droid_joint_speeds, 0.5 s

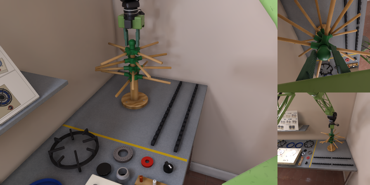R joints -5 45 93 0 42 51, 920 81 327, 0 0 -100, -71 -70 0, 44. Torso joints 871. Base. Camera 24 465 688, 76 -35 -54, -43 -90 -3

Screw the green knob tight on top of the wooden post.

[0.00, 0.00, 0.00, 0.00, 0.00, -1.31, 0.58, 0.000, 0.000, 0.000, 0.000]
